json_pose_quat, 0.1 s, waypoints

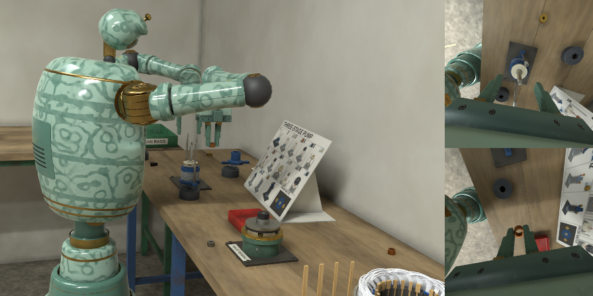R 373 -138 1069, 0 0 -100, 97 -25 0, 19. L 447 130 1057, 1 0 -100, 96 -26 1, 67. Base. Camera -606 -1556 1412, 57 79 -20, 82 -57 5
{"right": {"position": [0.373, -0.138, 1.069], "rotation": [0.002, -0.790, -0.612, 0.000], "gripper": 0.019}, "left": {"position": [0.447, 0.130, 1.057], "rotation": [0.003, 0.795, 0.607, 0.002], "gripper": 0.067}, "base": [0.000, 0.000, 0.000]}

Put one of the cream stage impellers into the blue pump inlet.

{"right": {"position": [0.389, -0.063, 1.069], "rotation": [0.000, -0.795, -0.607, 0.002], "gripper": 0.000}, "left": {"position": [0.441, 0.208, 1.067], "rotation": [-0.001, 0.795, 0.607, 0.001], "gripper": 0.095}, "base": [0.000, 0.001, 0.000]}
